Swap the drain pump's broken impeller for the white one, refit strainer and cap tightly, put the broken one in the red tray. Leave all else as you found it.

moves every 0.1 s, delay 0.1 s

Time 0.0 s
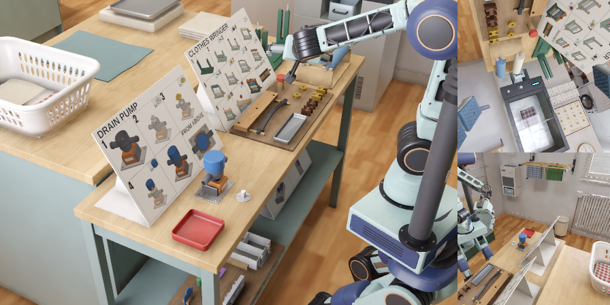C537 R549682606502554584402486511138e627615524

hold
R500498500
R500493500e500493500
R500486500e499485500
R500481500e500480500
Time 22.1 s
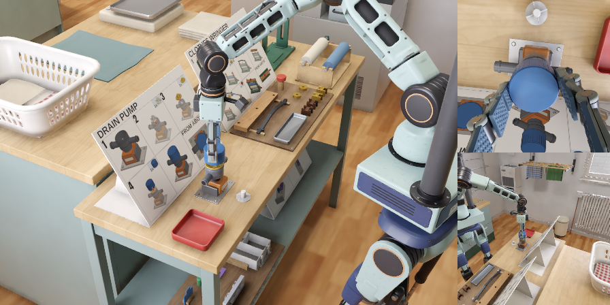C537 R490725554500600500486500401058e567617574

R516492525500545500500
R517500526499549499500e514488499
R516504524500549499500e510491498
R514506522501550499500
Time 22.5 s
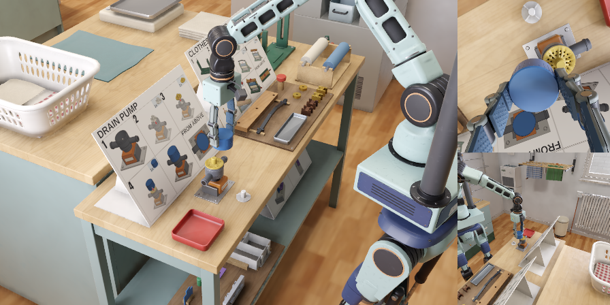C537 R496720563500600500432500427058e574609573

R512508520501550500500
R512510518500549500500
R512511518500550500500
R511512516501550500500
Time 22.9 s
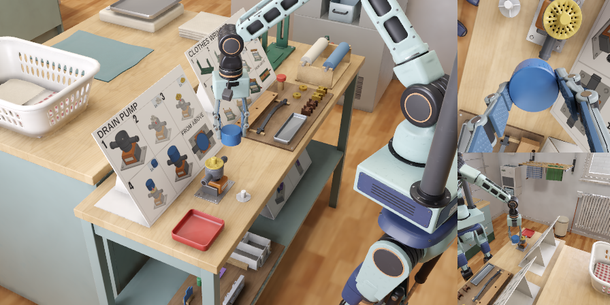C537 R502724572500600500400500494058e576606570

R510514515501549500500
R509516514501549500500
R509518514500550500500
R508520512500550500500
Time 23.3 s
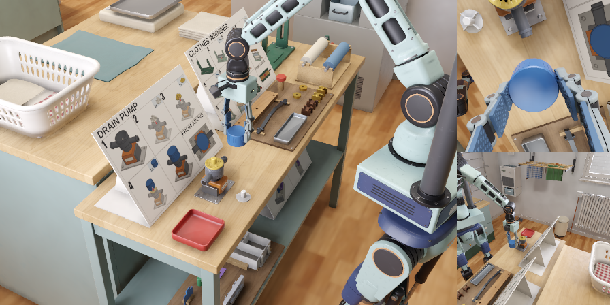C537 R506730579500600500423500564058e574605567

R507521511500549500500
R506524509501550500500
R506527508501549500500
R504528506501544500500
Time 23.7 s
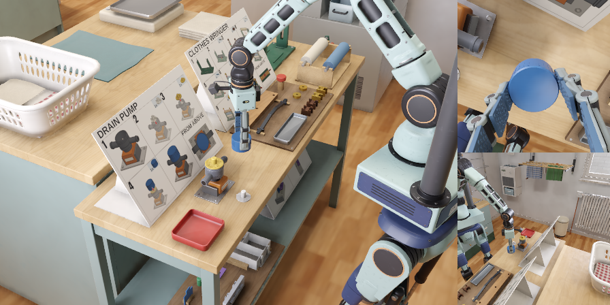C537 R509740584500600500489500599058e569608565

R502526504500537500500
R501521502500526500500
R501515501500516500500
R501512500501508500500
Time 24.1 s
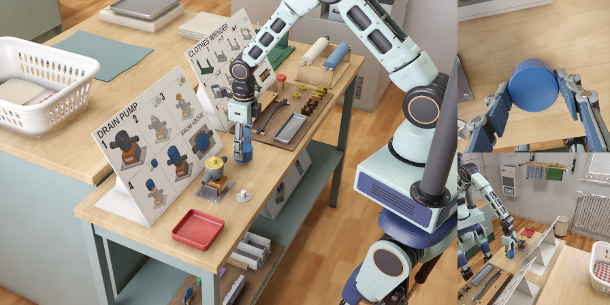C537 R511751586500600500542500591058e562613564

R500510499
R500507499
hold
R501502500500500500500
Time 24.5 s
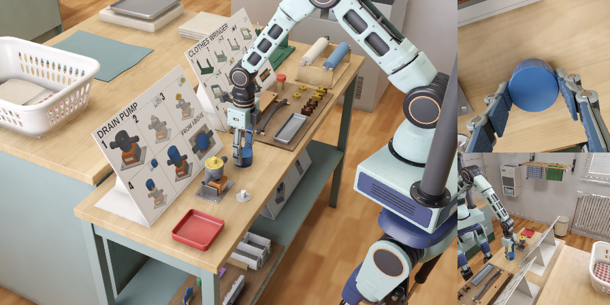C537 R511755586500600500548500588058e560615563

hold
R501502500500500500514
hold
hold
